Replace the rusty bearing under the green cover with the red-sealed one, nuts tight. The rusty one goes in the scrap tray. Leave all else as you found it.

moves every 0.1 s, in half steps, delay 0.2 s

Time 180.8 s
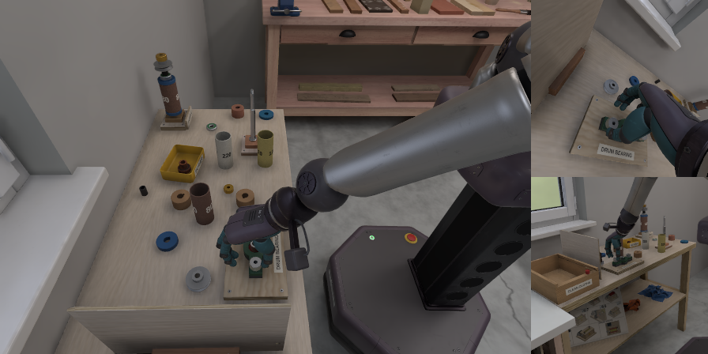C544 R492632325500600500401500513044t518514625i524572626m507572626r490540566l478539559e576517303

R487498497t498512499
R486498501500496500500t496512499
R487498505t495510498
R487498507500496500500t493507498
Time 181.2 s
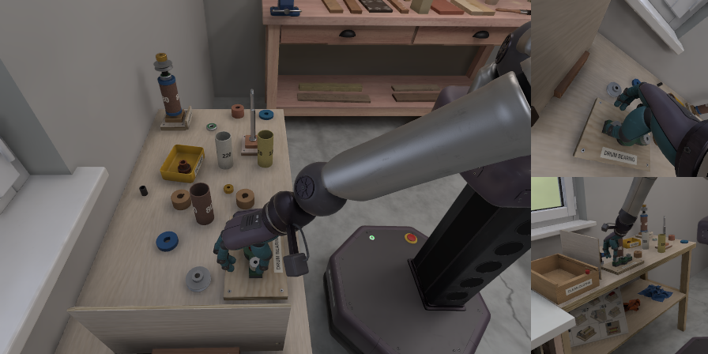C544 R490632323500600500401500511037t521520625i524572626m507572626r490540566l478539559e576518303

R490498508t492503499
R490498512500496502500t491501500
R493498516500496502500t491499500
R495498517t491496500
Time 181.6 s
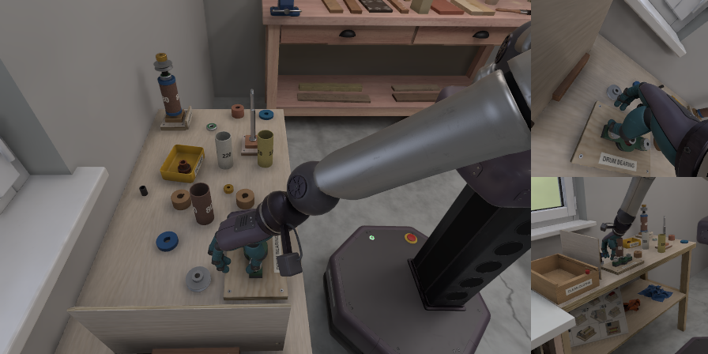C544 R488632323500600500400500509029t520528623i524572626m507572626r490540566l478539559e574518303

R501500514500494500500t493494501
R503500514t495492501
R505502515500494500500t496491501
R509502514t497489501
